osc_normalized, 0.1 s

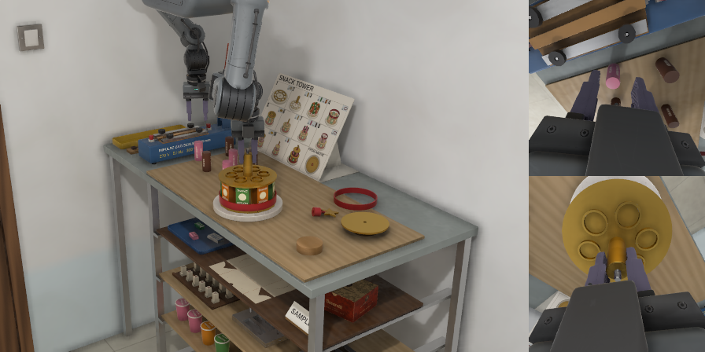R 150 -42 170, 0 0 -100, -86 50 0, 27. L 248 430 157, 0 0 -100, 88 -48 0, 45. Base. Camera -950 -1709 935, 53 76 -38, 82 -57 1

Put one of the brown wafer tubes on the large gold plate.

[0.000, 0.000, 0.000, 0.000, 0.000, 0.000, 0.17, 0.000, 0.000, 0.000, 0.000, 0.000, 0.000, 0.04, 0.000, 0.000, 0.000]
